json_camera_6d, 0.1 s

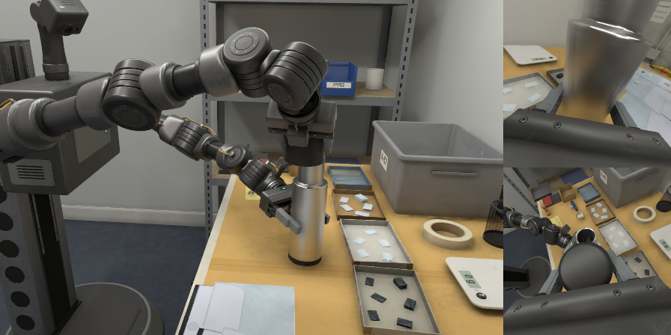R 103 -42 765, 20 43 88, 96 12 -27, 71. L 131 122 898, 55 48 -68, -82 19 -54, 74. Camera 1275, 2 -94 -35
{"right": {"position": [0.103, -0.042, 0.765], "rotation": [0.222, -0.897, 0.383, 0.955, 0.121, -0.270], "gripper": 0.071}, "left": {"position": [0.131, 0.122, 0.898], "rotation": [0.135, -0.856, -0.500, -0.821, 0.186, -0.540], "gripper": 0.074}}

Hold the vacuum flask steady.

{"right": {"position": [0.104, -0.044, 0.769], "rotation": [0.222, -0.897, 0.383, 0.955, 0.121, -0.270], "gripper": 0.057}, "left": {"position": [0.130, 0.123, 0.898], "rotation": [0.135, -0.855, -0.500, -0.821, 0.186, -0.540], "gripper": 0.057}}
